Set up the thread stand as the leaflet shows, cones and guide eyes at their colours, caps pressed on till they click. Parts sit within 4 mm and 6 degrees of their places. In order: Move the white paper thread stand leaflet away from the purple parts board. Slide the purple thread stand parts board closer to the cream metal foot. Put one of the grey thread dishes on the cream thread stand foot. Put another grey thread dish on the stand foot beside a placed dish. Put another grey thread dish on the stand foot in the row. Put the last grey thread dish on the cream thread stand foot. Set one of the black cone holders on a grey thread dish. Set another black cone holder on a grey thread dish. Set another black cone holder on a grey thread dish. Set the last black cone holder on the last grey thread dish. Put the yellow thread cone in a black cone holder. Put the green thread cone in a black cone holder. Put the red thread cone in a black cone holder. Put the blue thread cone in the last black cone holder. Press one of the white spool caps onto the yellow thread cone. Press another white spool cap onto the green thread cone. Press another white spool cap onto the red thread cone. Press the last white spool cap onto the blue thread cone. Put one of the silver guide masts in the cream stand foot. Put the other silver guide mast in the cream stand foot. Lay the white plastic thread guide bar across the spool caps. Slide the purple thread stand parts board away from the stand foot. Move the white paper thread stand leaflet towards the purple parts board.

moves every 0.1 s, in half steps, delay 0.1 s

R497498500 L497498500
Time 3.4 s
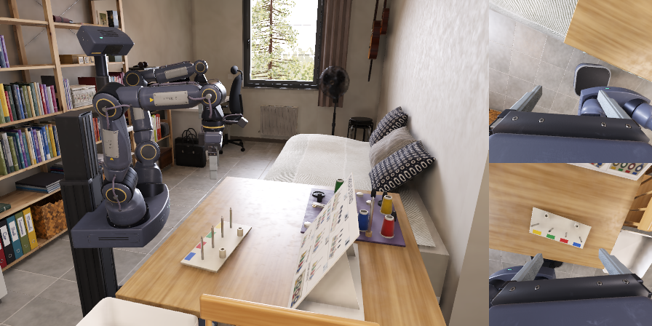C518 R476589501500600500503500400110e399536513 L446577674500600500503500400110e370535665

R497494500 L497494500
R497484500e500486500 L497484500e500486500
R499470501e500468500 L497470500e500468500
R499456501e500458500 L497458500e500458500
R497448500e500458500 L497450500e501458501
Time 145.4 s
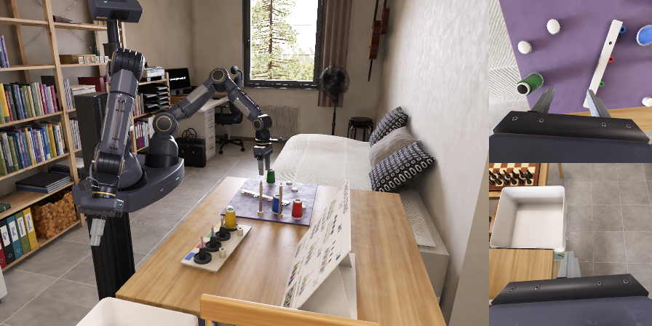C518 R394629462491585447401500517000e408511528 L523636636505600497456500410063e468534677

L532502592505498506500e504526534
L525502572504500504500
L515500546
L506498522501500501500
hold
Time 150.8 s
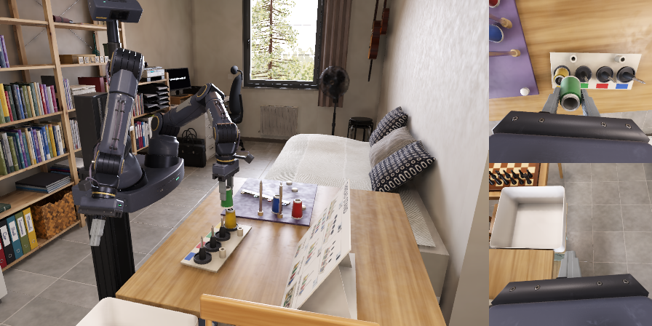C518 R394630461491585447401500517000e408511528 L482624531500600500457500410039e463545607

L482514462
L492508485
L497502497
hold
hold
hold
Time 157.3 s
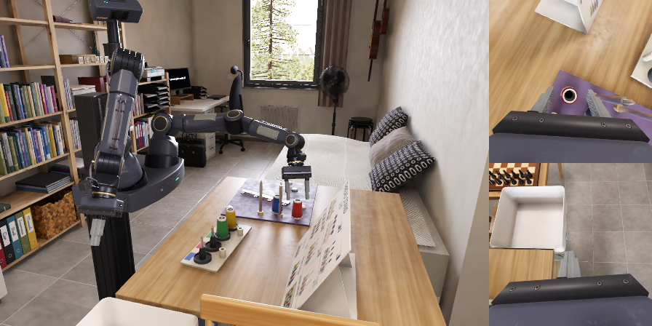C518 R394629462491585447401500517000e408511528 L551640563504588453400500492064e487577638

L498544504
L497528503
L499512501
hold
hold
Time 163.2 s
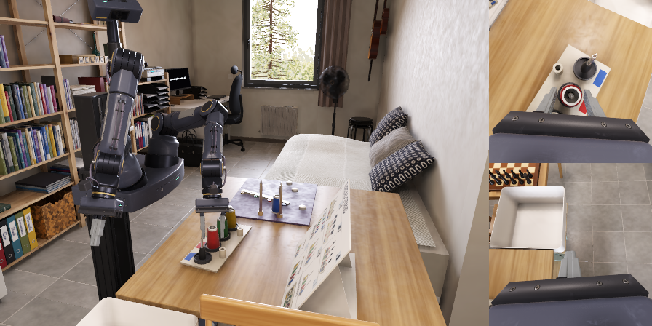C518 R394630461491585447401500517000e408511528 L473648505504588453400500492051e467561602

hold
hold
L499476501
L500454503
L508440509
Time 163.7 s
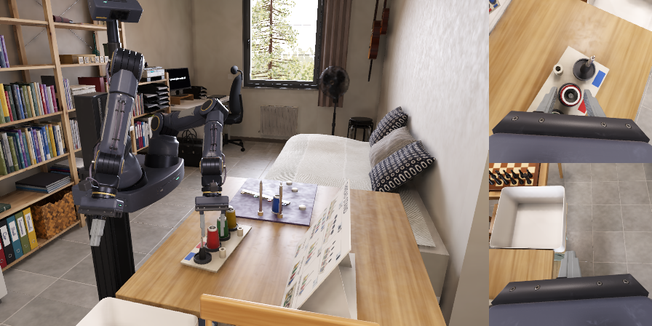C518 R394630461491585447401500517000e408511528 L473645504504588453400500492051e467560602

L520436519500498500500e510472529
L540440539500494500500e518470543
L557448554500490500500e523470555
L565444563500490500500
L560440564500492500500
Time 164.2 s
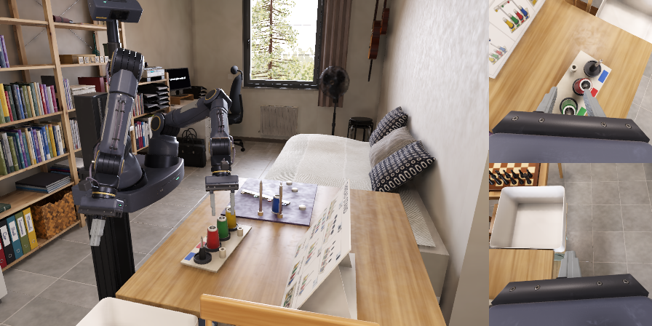C518 R394629462491585447401500517000e408511528 L483629514506588453401500487051e470551612

L556436562500488500500
L558432564500486500500
L556432565500486500500
L556434565500486500500
L555434564500486500500
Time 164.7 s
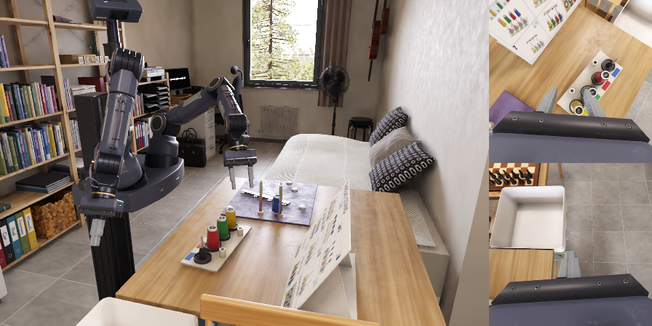C518 R394630462491585447401500517000e408511528 L499612531512588454403500476051e473540629

L557438569500486500500
L559454574500486500500
L564470580500486500512e506494554
L562500581500486500500e512506552
L560528578500488500500
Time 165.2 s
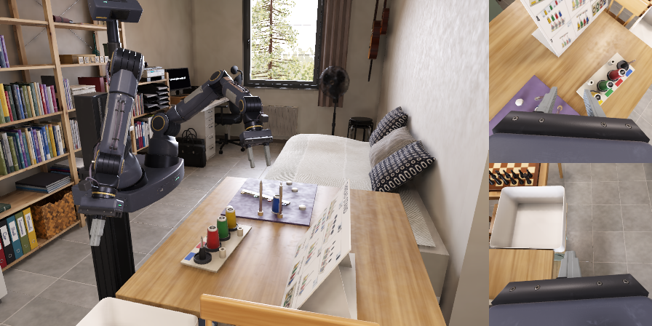C518 R394630462491585447401500517000e408511528 L516600550518588456407500463051e472534644

L552554572
L542570564500498500500
L535582554
L529586547
L522588542
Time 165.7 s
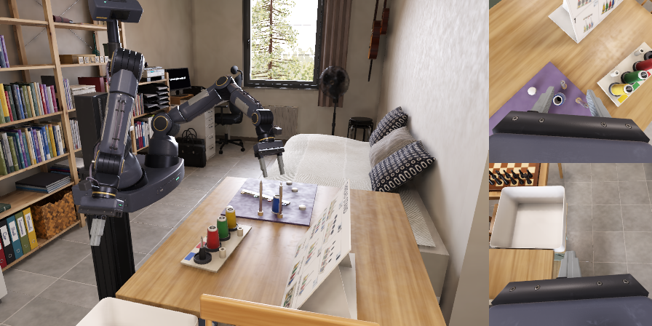C518 R394629462491585447401500517000e408511528 L528618567519588457409500459063e477541655

L519584536
L513564526
L506540516
L502518509
L498504504
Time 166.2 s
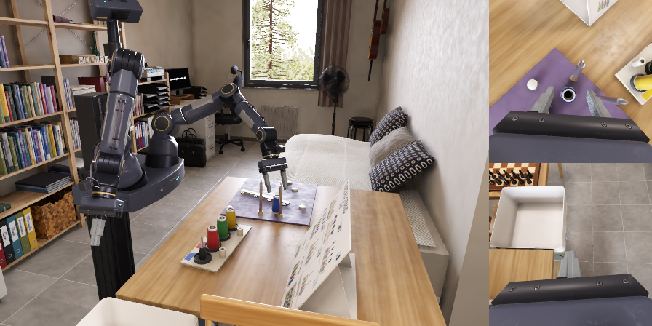C518 R394629462491585447401500517000e408511528 L533635575519588457409500459063e482550659

L499498501
hold
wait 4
L499514501e506514500
L499530501e508522500
L498546504e512528495
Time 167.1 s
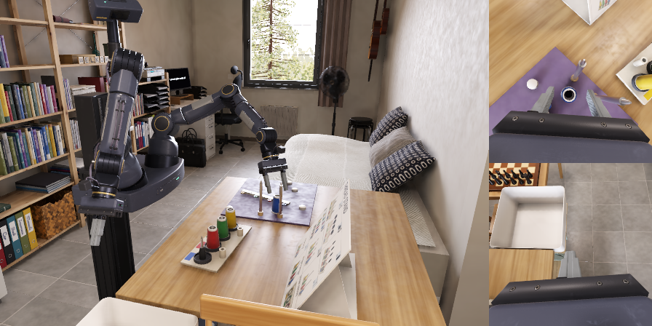C518 R394629462491585447401500517000e408511528 L533637574519588457409500459063e482551659

L498554504e512530492
L500544503e510528493
L500528503e506518495
L497512503e504510496
hold
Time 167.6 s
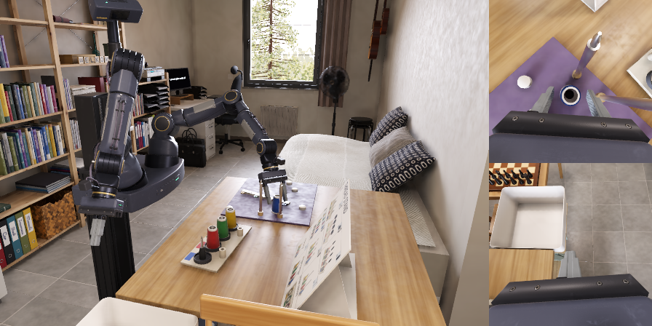C518 R394629462491585447401500517000e408511528 L533649575519588457409500459063e485558657

L499498501
L499500501500500500463
L499498501
hold
hold
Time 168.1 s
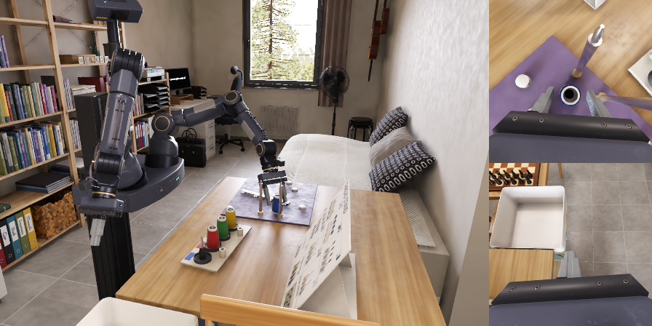C518 R394629462491585447401500517000e408511528 L533649575519588457409500459063e485558657

hold
hold
hold
hold
L499476501
L497452500
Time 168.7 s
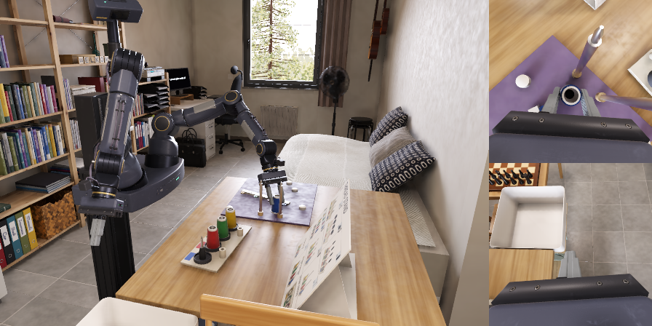C518 R394629462491585447401500517000e408511528 L533649575519588457409500459039e485558657

L492424500
L486406496
L485396495
L482396495
L476398489500500500500e473454506
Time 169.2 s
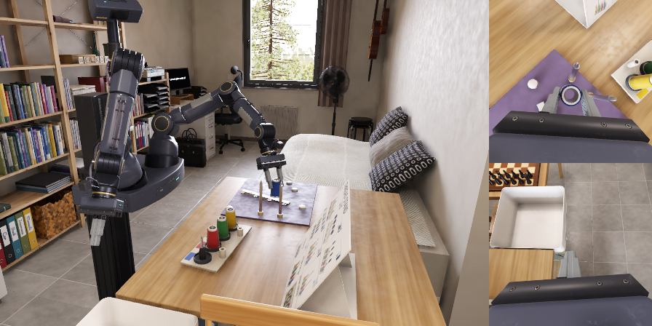C518 R394629462491585447401500517000e408511528 L531628574520588457409500459039e479546660

L473402482e475458499
L460420458e478464479
L447440438e481470461
L436468423e486478448
L435486419e489486440
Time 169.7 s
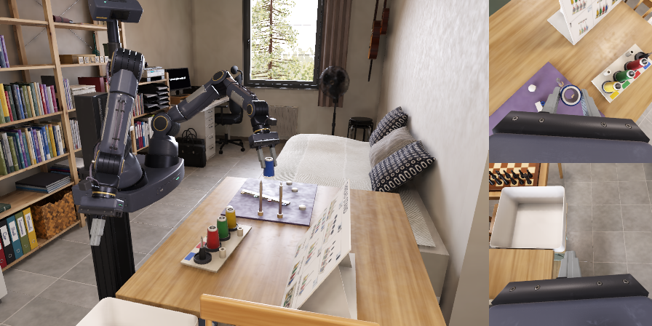C518 R394629462491585447401500517000e408511528 L521606565519588457409500459039e473534656

L436500417e491494436
L438506416e492500432
L439512418
L438518419
L438520419
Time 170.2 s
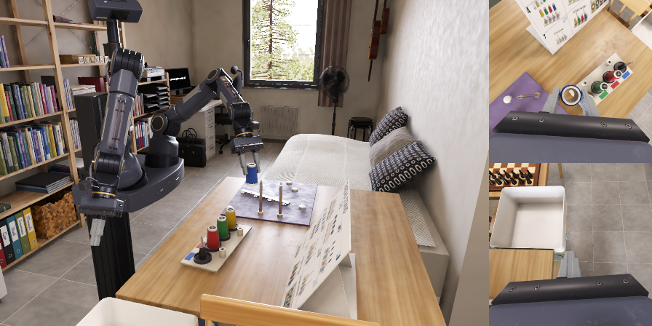C518 R394629462491585447401500517000e408510528 L504606542519588458409500459039e470532638

L438522419
L439524420
L440526419
L440528419
L440530422e474536424
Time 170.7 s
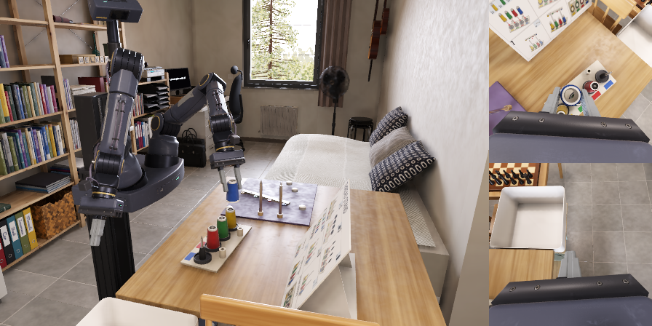C518 R394630461491585447401500517000e408511528 L488613518519588458409500459039e464536617

L440530422e471542423
L444530424e464544425
L444532424e459550424
L447530429e458550433
L460522447e464540449
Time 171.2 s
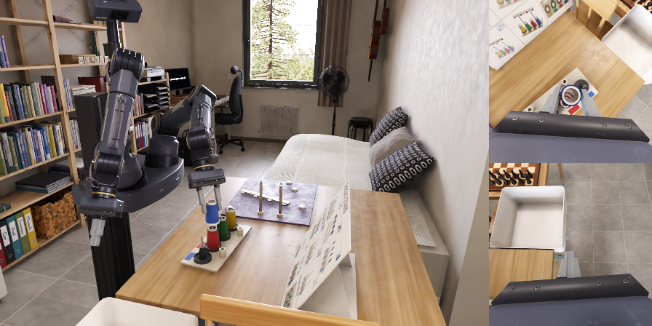C518 R394630461491585447401500517000e408511528 L472622496519589458409500459039e455547596

L475512469e478528469
L488504487
L496498498
hold
hold
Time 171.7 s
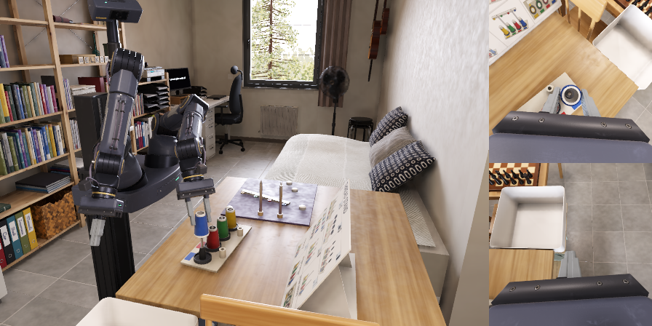C518 R394630462491585447401500517000e408511529 L466626488519588457409500459039e449554589

hold
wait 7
L498510504
L498524504
L500544503
L499558501
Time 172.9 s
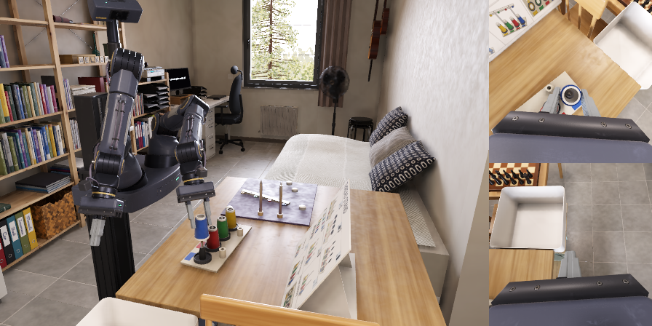C518 R394630461491585447401500517000e408511528 L466629488519588457409500459039e449555588

L497572503
L498572504
L498552504
L499532501500500500513
L499514501
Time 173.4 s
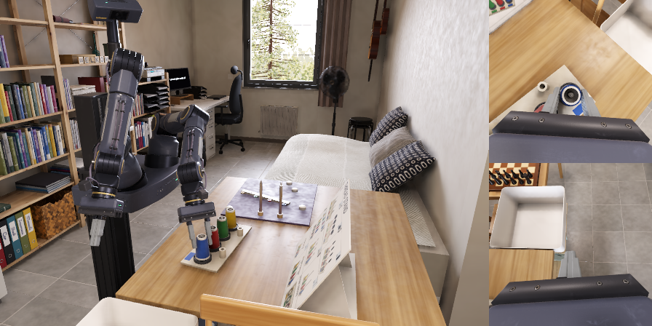C518 R394630461491585447401500517000e408511529 L466646488519588457409500459039e450563585

hold
L498500504
hold
hold
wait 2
L499476501503498500500
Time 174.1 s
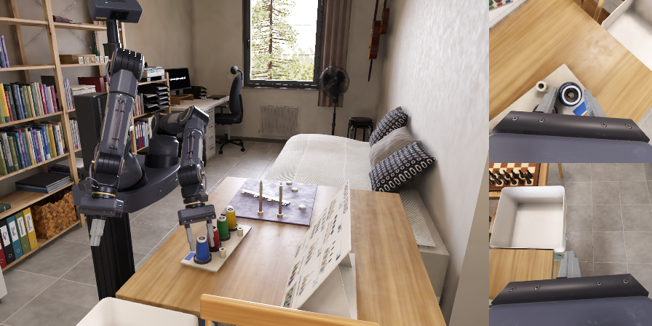C518 R394630461491585447401500517000e408511529 L466648488519588457409500459052e449565585

L498454504504498502500
L499440514506498503500
L506440530508496506500
L513446556510496505500e528456537
L519458580510496505500e538446554
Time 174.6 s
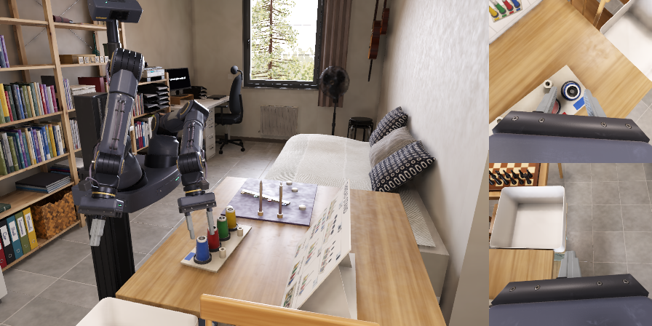C518 R394630461491585447401500517000e408511529 L467637491518591462410500457052e450558587

L522476596508496506500
L522490604511496506500
L519500607512496508500
L520504611515494508500
L520506611515494508500
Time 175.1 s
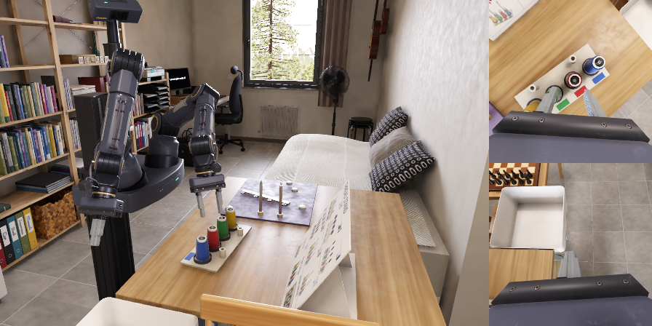C518 R394630461491585447401500517000e408511529 L472631515514595471411499453052e460544604

L517510606514496509500
L518512610514496509500e529482562
L517514608514494506500e527484562
L517518608514494506500
L514522606515494508500
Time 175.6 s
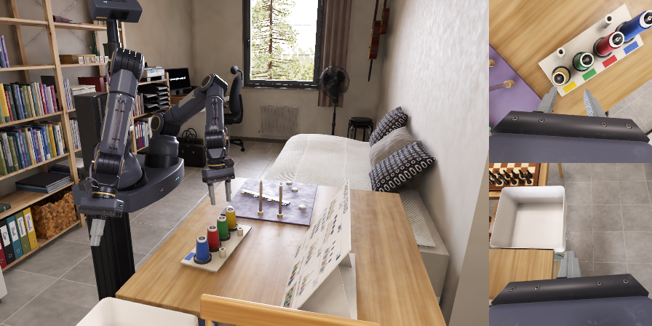C518 R394629461491585447401500517000e408510528 L478634545509598484414499449052e467536622

L513528604514494509500
L513536601512496508500
L512546594511496506500
L507548580510496505500
L504542558508498503500
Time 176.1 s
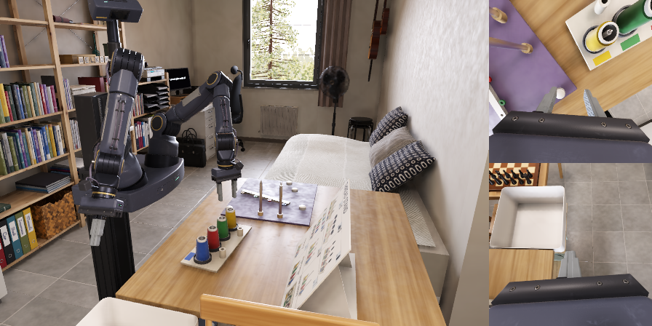C518 R394629462491585447401500517000e408510528 L482643572502600496417499445052e471535634

L500528533506498503500
L498514515
L498504507
hold
hold
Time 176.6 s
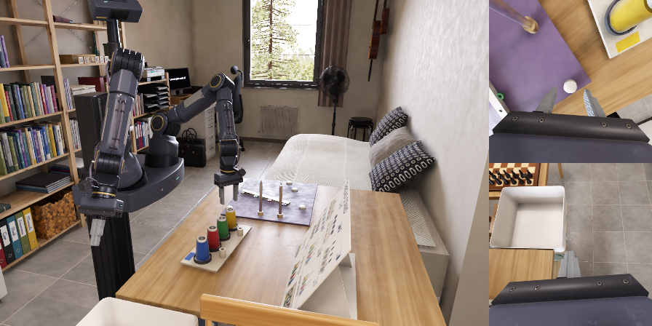C518 R394629462491585447401500517000e408510528 L482650580500600500418500443052e473537636

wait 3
L499516501
L499532501
L500536503e513526491
L500528503
L499516501
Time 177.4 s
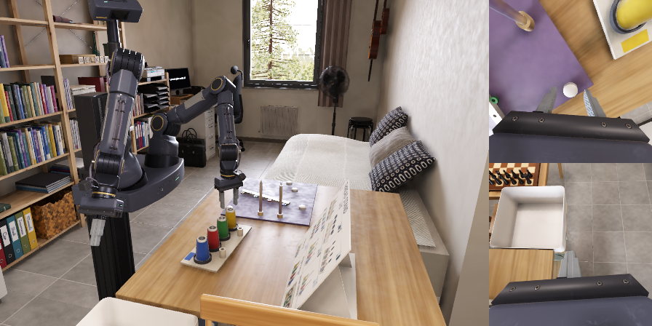C518 R394630461491585447401500517000e408511528 L483655580500600500418500443052e474541634

hold
hold
L497498503499500499465
hold
hold
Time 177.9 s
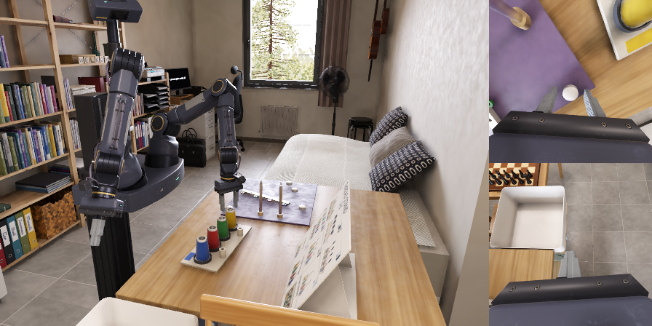C518 R394629462491585447401500517000e408511528 L482658580500600500418500443052e475542634

L500500503
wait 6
L499500501
hold
hold
L500482497
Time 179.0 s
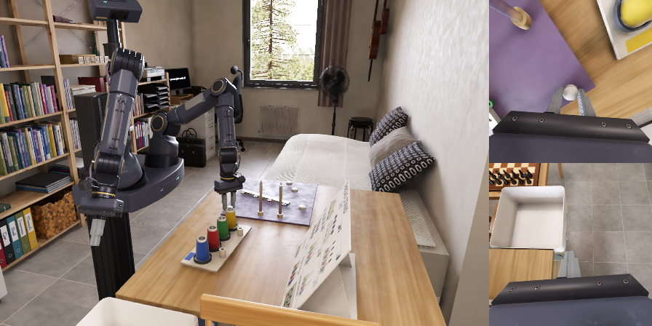C518 R394629462491585447401500517000e408511528 L483658580500600500418500443028e475542634

L501464489
L500452465
L503450441
L505448425
L507448418
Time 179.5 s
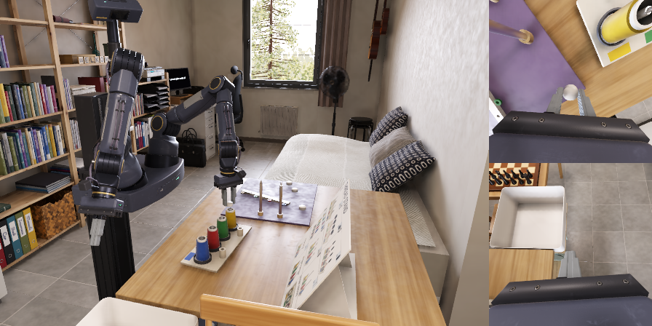C518 R394629462491585447401500517000e408511528 L483648573500600500418500443028e473539632

L506448417500500500500
L506450417
L506458420e490524447
L505466422e490530447
L506486444
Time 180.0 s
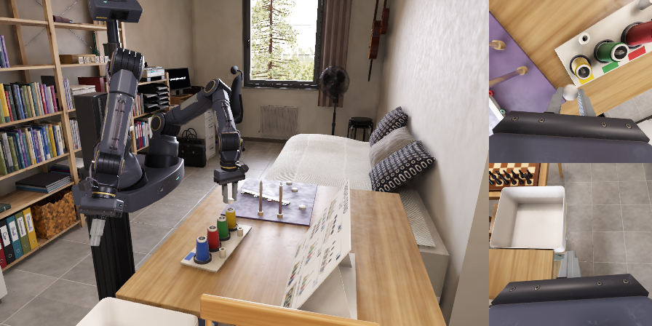C518 R394629461491585447401500517000e408511528 L485635550500600500417500444028e469543618

L502502466
L499506487
hold
L500498503
hold
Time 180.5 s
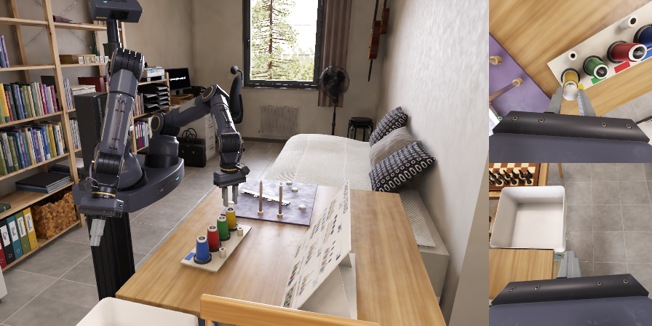C518 R394629462491585447401500517000e408510528 L486634541500600500417500444028e468547612

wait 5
L499504501
L500510500
L501516501
L500516503
L497516503
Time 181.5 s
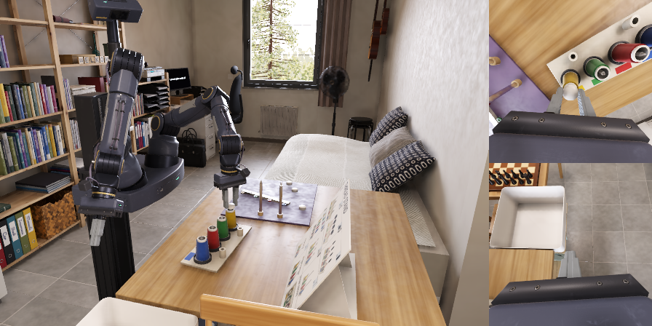C518 R394630461491585447401500517000e408511528 L486636540500600500418500443028e468548611

L499514501
L499514501
hold
hold
L499506501
L499500501500500500513
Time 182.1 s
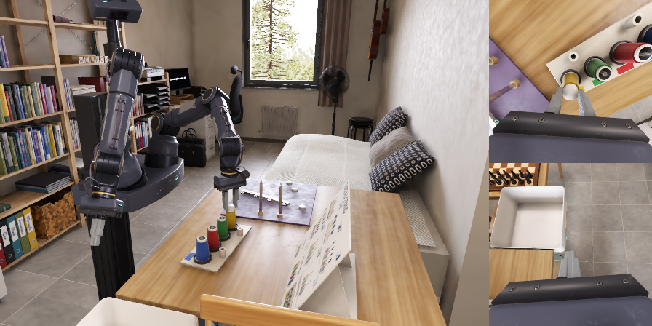C518 R394630462491585447401500517000e408511528 L486638541500600500418500443028e468549611

hold
hold
hold
hold
hold
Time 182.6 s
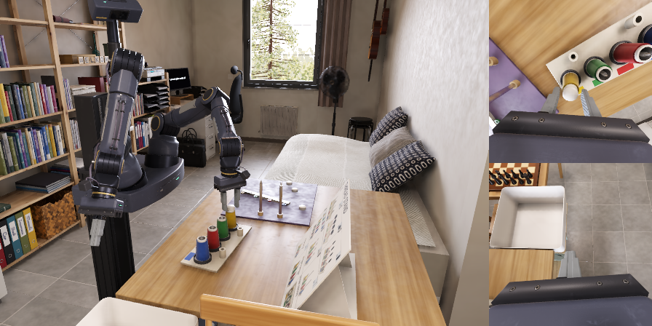C518 R394630461491585447401500517000e408511528 L486638540500600500418500443041e468549611

hold
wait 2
L501476504499498499500
L507458507497496497500
L526464517496496496500
L549478531496496496500
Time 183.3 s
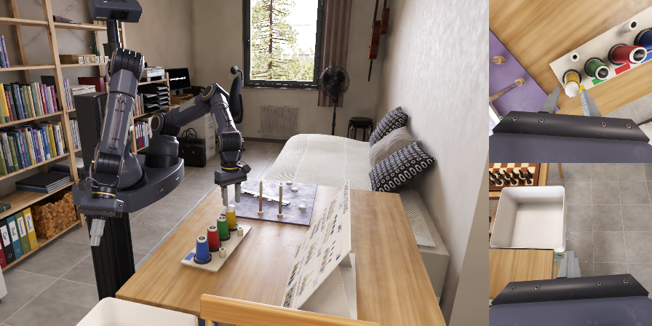C518 R394629461491585447401500517000e408510528 L488632541502600499419501442041e468546612

L569476543496494498500
L579468552496494498500
L585460555495492494500
L582456555493490493500
L582454555492490491500e514492549
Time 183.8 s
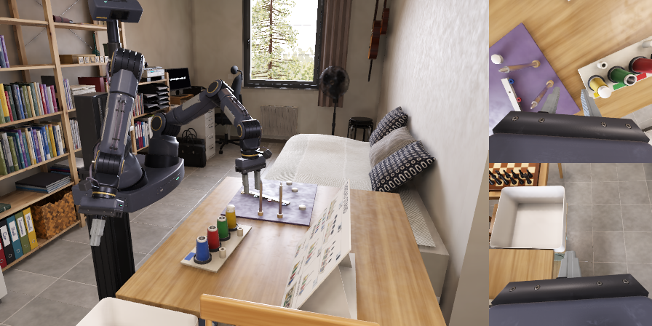C518 R394629462491585447401500517000e408511528 L508624553506600494422501437041e472543623

L583454557493490493500e515496546
L583460557493490493500e514502539
L586468557493492493511
L588494555493492493500
L588518553493490493500
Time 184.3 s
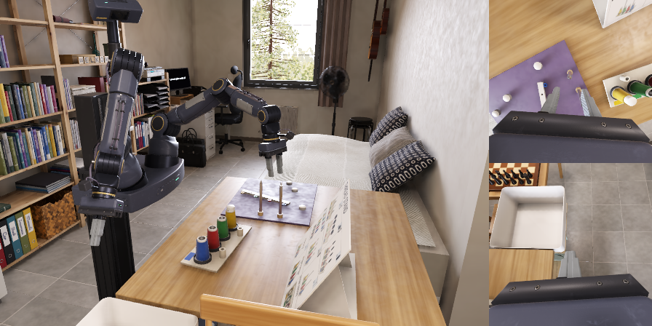C518 R394629462491585447401500517000e408511528 L532614569513598488428502430041e475542635

L581546545492488491500
L573564539491486490500
L562580530491488490500
L554588524492488491500
L544594519492490491500
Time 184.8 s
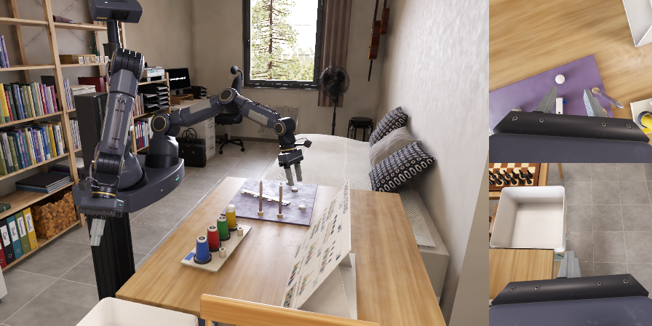C518 R394629462491585447401500517000e408511528 L552631579522596483437501423052e482553639

L536586513493492493500
L525568510495494494500
L514544506496496496500
L506520503
hold
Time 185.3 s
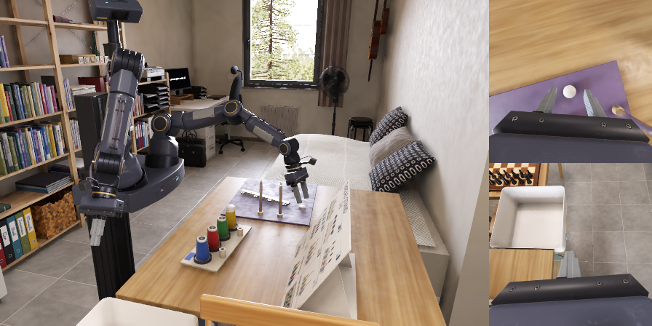C518 R394629462491585447401500517000e408511528 L560649582528594480441500419052e486566639

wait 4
L497496500
hold
hold
hold
L499516501
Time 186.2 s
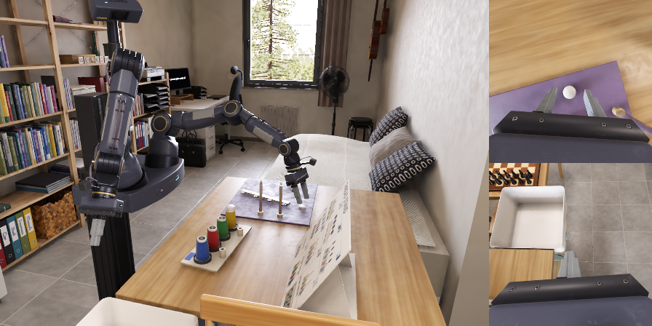C518 R394629462491585447401500517000e408511528 L560649582528594480442500419052e486567639

L499532501
L499536501
L499528501
L499516501
hold
